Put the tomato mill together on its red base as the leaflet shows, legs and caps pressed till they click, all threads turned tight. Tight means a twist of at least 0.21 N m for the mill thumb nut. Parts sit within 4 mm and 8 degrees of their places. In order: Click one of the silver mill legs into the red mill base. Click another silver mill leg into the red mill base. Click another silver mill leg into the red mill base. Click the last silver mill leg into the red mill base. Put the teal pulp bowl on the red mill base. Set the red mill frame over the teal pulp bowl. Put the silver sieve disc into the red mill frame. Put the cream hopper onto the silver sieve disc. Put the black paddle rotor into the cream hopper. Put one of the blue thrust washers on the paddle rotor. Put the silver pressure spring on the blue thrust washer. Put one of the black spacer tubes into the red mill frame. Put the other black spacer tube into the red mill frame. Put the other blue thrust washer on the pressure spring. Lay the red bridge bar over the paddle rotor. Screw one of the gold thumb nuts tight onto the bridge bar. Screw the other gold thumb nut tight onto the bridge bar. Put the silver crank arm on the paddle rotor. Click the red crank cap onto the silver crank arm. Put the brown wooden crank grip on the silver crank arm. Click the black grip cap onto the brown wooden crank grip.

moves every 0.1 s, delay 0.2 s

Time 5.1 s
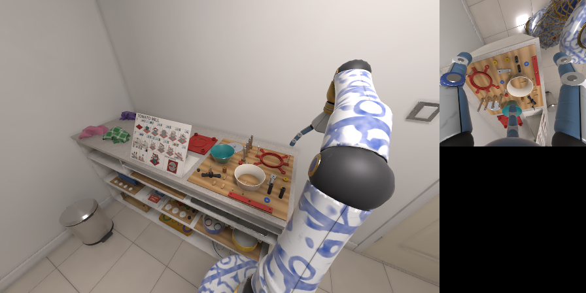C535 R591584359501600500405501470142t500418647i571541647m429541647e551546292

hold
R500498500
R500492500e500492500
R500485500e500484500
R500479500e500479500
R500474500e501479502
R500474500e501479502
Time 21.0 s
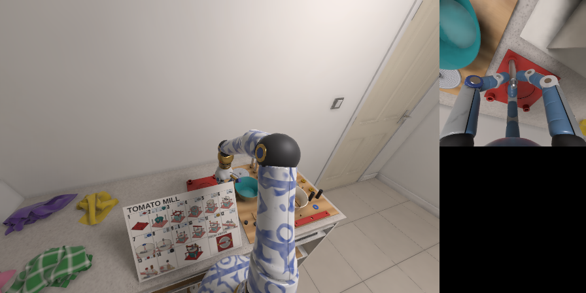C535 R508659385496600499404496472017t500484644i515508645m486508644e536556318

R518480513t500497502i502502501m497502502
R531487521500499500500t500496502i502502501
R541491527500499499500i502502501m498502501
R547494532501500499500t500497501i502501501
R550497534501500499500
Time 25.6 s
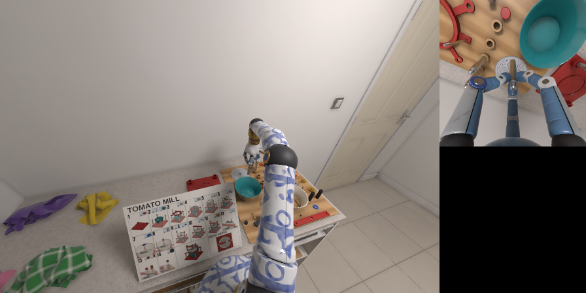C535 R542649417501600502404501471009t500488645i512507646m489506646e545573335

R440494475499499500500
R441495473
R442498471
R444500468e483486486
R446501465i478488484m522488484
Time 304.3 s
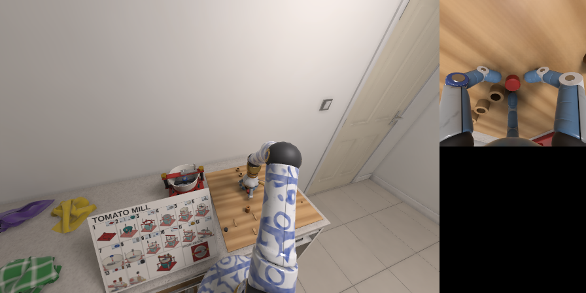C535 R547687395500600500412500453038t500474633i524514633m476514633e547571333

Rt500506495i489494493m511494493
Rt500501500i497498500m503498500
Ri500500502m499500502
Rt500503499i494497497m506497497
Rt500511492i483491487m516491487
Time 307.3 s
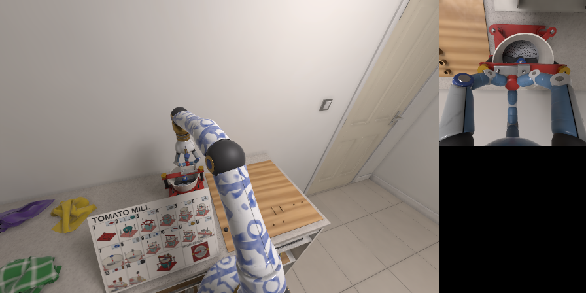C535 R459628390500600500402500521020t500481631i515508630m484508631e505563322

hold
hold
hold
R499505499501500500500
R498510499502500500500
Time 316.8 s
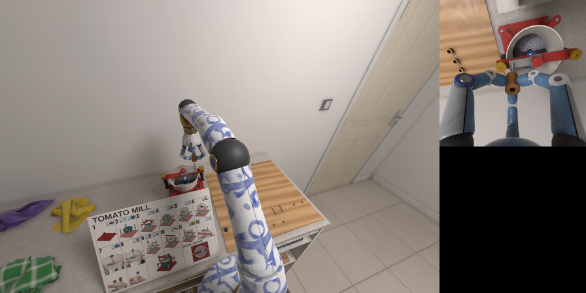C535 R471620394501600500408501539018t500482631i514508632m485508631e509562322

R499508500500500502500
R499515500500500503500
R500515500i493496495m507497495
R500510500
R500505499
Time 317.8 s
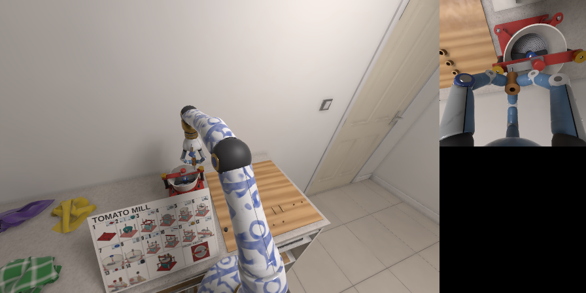C535 R470626394498600500408498539018t500482631i514507632m485509632e510561322

R501515500
R501518499
R501517499
R501513500
R501509500
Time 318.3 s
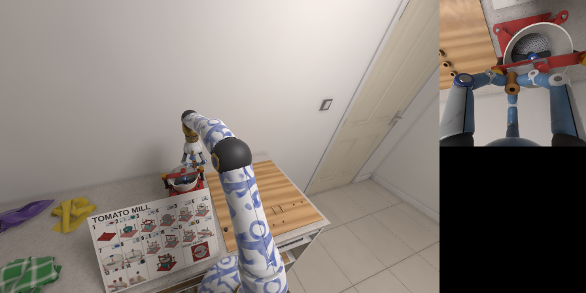C535 R471632394498600501408498538019t500482631i515507632m485508632e510561321

hold
Rm505497497
Rt500504498i492497496m507496496
Rt500505498i491496495m508495495
Rt500504498i493497496m507496496
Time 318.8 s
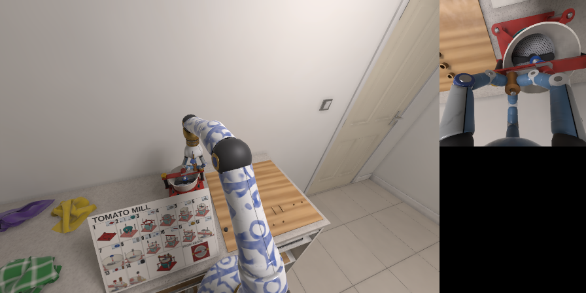C535 R471635394498600501408498538019t500482631i515508632m485509632e510561322

Rt500501500i498499499m502499499
R501500500t500499500i501500500m499500500
Rt500498500m499501500
Rt500497500i502501500m498501500
R500495500t500497500i502501500m498501500
R500488500t500496500i505503500m496502500
R501481499t500497500i505503500
R505477499t500498501m497502501
R515483498500498500500t500499501
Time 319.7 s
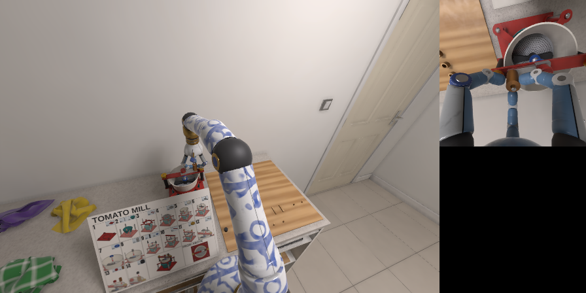C535 R471631394498600501408498539030t500477631i520511632m480511632e510560321

R526494497500495500500t500499501i500501501
R539507495500492500500
R549517493500489500500
R553525490500486500500
R552529487500483501500
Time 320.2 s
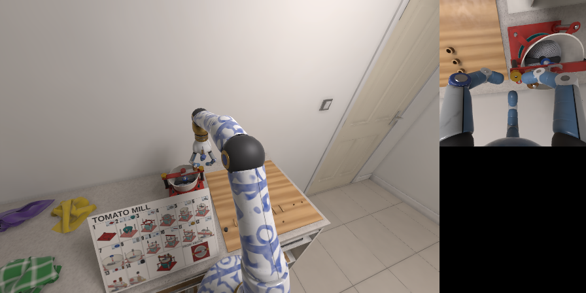C535 R487630392497600501404497528033t500475632i522512633m479512633e518555316

R549532482500480501500
R546534476500477501500
R538537469501474501500
R529538463501472501500
R519538457501472501500
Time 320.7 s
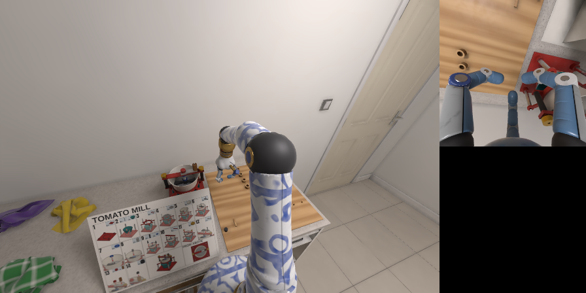C535 R512648381495600499401495490033t500475632i521512633m479512633e529550309

R509538453501474501500
R501538451501476501500
R495537450501478501500
R491535452500481501500
R490532456500485500500
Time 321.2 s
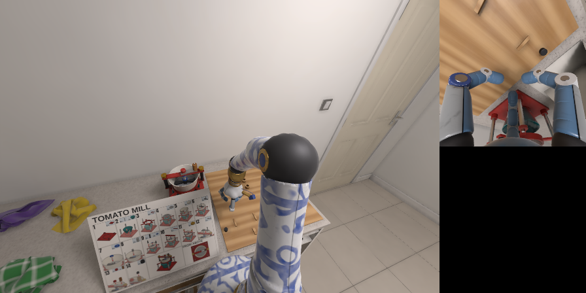C535 R516669356493600499416493445033t500475632i521512633m479512633e533547302

R491526464500489500500
R493518474500492501500
R496509486500496501500
hold
hold
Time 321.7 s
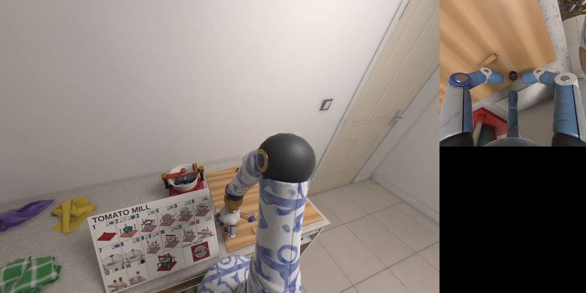C535 R512681340492600498428492431033t500475632i521512633m479512633e532547304

hold
hold
R497507502
R495514504
R496515504500499500500
R499511501
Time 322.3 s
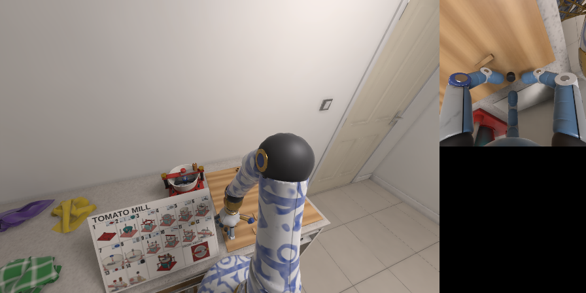C535 R511683340492600497428492431033t500475632i521512633m479512633e531549308

R500506499
hold
hold
R501500500
Rt500503500i497499500m502499500
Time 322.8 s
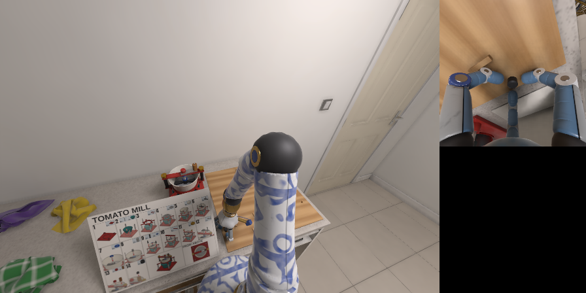C535 R510687341492600497429492430033t500475632i521512633m479512633e531551311

R500500500t500509500i492496500m507496500
Rt500502500i497499499m502499499
Rt500507496i490494493m511494493
Rt500502500i497498500m503498500
Ri498498502m502499502
Rt500498501i501501502m498501502
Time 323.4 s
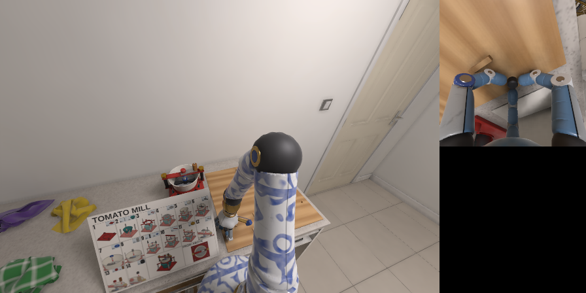C535 R510687341492600497429492430016t500483631i513508630m487508629e531551311

Rt500506496i491495493m509495494
Rt500512491i484491485m516490486
Rt500509494i488493490m512493490
R500499500t500511493i486492489m514492489
R500494500
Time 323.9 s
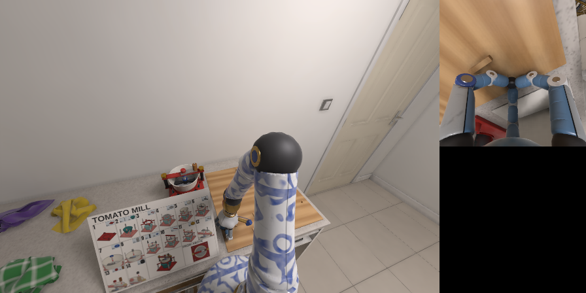C535 R510687341492600497429492430013t500484631i512507630m488507630e531551311

R500487500
R501476500m513492490
R501465500
R501453500t500511492m514491489
R500444500t500512491i484491487m515490487
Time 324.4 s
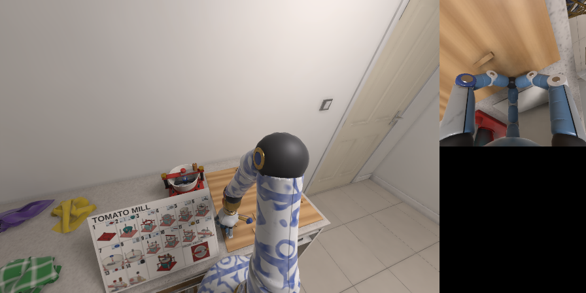C535 R511679341492600498429493430013t500484631i512507630m488507630e532546301

R500440501t500514490i482490485m517489485
R500440501499500500500t500515489i482490484m518489484
R500445501t500514489
R500452503m517489485
R500461512499501499500
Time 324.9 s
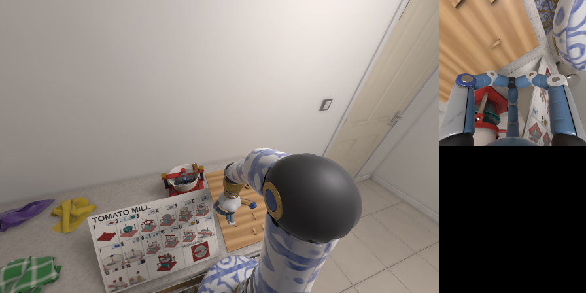C535 R511649341492600498429493430012t500484631i511507630m489507630e527540274

R501468524499503499500t500513490i483490485
R500474539499505499500i483490486m516490486
R499479551499506499500
R493484558500506499500
R485487559501505498500i484491487m515490487
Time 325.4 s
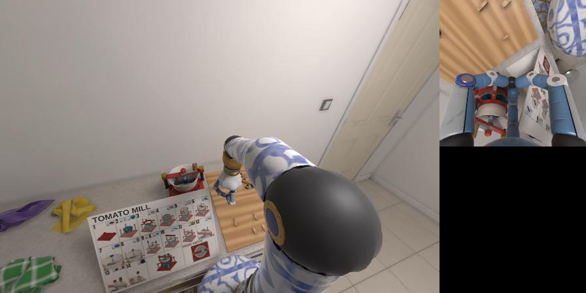C535 R511631353493600498425493434012t500484631i511507630m489507630e529541281

R474489554501504498500
R464491549502503498500t500512491
R455493542502502498500
R449495535502501498500
R446498528i485491487
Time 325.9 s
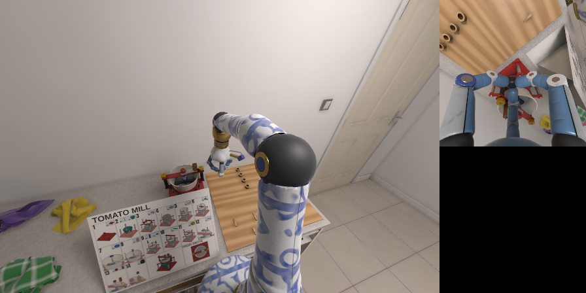C535 R499625380497600498420497440012t500484631i511507630m488507630e528549308

R448499523
R458500517501499500500
R469500512
R483500506501500500500
hold
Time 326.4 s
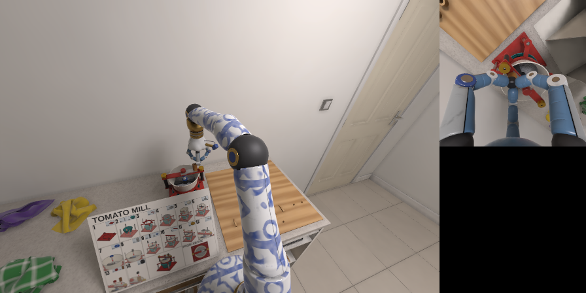C535 R474624392500600499420499440012t500484631i511507630m488507630e516561324

hold
R500500500
hold
hold
R498506500
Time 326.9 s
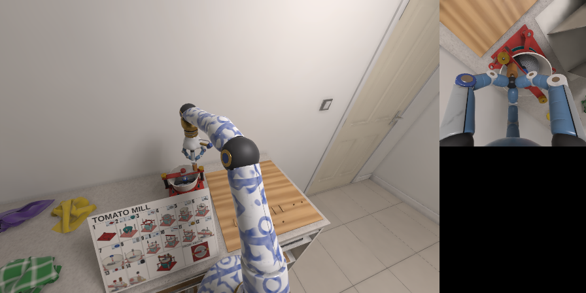C535 R471624394500600500420500440012t500484631i511507630m488507630e515562324

R496511500501499500500
R497512500
R499508499
R500504500
hold
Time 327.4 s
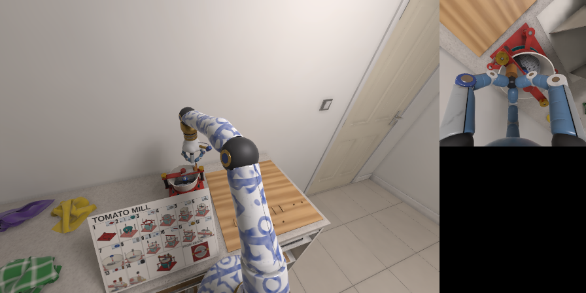C535 R470628394500600501421500439012t500484631i511507630m488507630e515562325

R500500500
hold
Rt500515488i483490485m517489485
R500502500500501500500t500516487i481489483m518488483
R500504500t500516486
R500506500i480488482m519487482
R500507500
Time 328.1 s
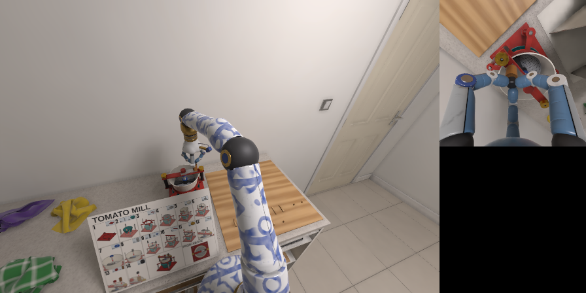C535 R470629394500600501420500440012t500484631i511507630m488507630e515562325

R500509501m519487483
R500510501
R501511500t500516488i480489481m520489483
hold
R501505500
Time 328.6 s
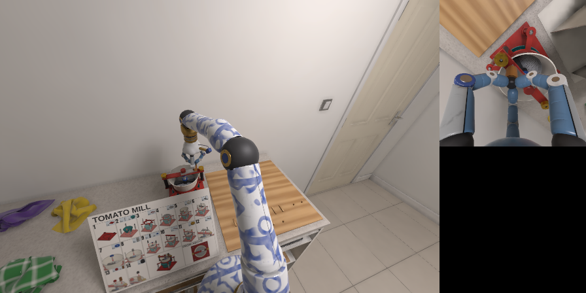C535 R470630394499600502420501440013t500484630i512506630m488507629e515562325

R501499499
R502498498
hold
hold
hold
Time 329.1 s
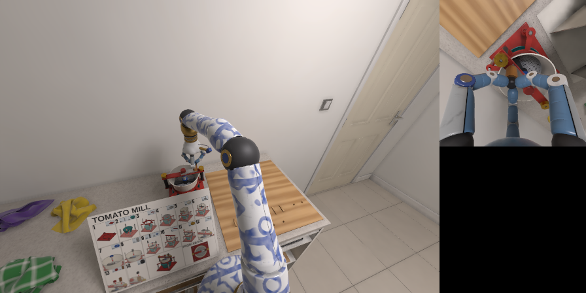C535 R470630393500600501420500440012t500484631i512507630m488507629e516561324

Rt500512492i484491487m516491488
R500498500t500504497i494496496m506496496
Rt500499500i500501500m500499500
Rt500498500i501501500m499500500
R501495500t500498500i502501500m498501500
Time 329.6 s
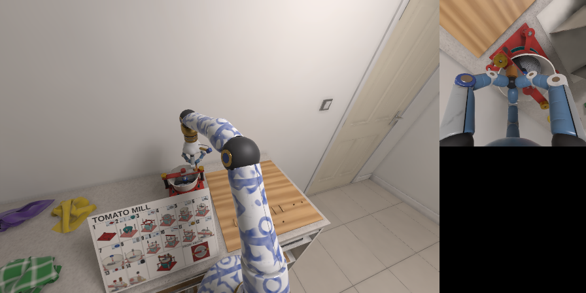C535 R470629393500600501420500440013t500484631i512506630m488507630e515561324

R500490499t500498500i502501500m498502500
R499483497t500495500i505503500m495503500
R499478493t500489501i511506501m489506502
R498476481t500487503i515509505m485508506
R497476469t500486507i515509508m485508509
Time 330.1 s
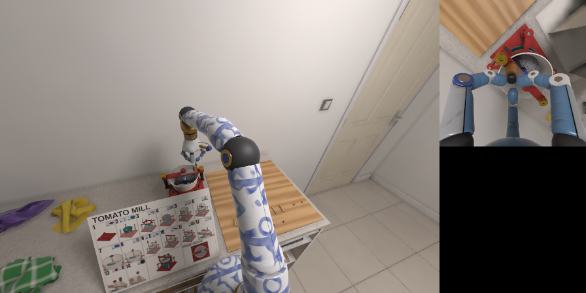C535 R470624392500600501420500440022t500478631i516509631m484509630e515560323

R496479459499500499500t500492506i510506507m490506507
R495484456t500496504
R495489462
R497493471
R499497485
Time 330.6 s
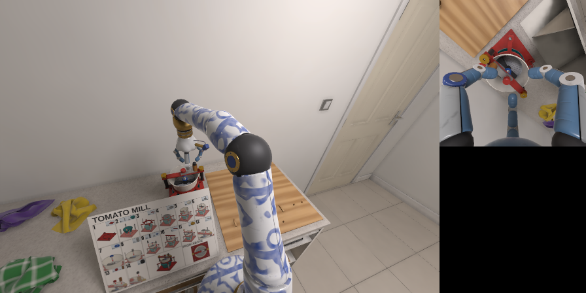C535 R468613374500600501420501440058t500463639i532519639m468519639e518550307

hold
Rt500499500
R500500500
hold
hold
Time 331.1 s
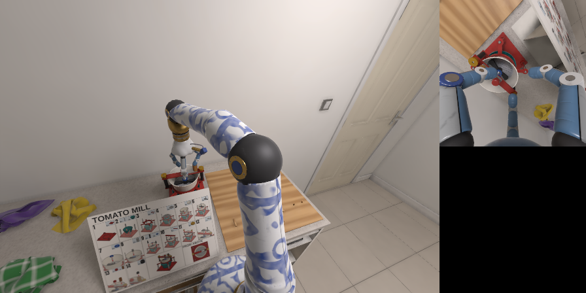C535 R468612369500600500420500440059t500463639i532519639m468519639e519548304

hold
hold
hold
hold
hold
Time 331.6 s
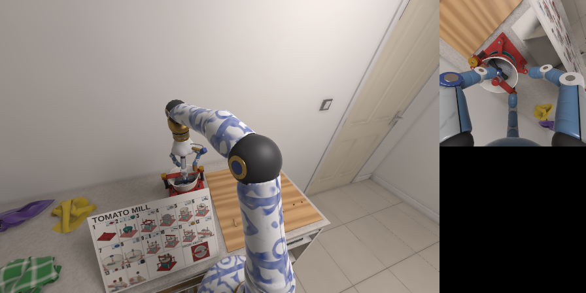C535 R468612369500600500420500440059t500462639i532519639m468519639e519548304

hold
hold
hold
hold
hold
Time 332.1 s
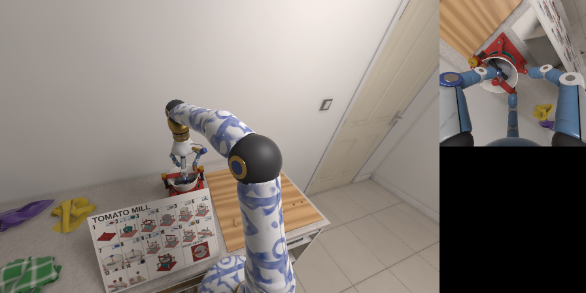C535 R468612369500600500420500440059t500462639i532519639m468519639e519548304

done
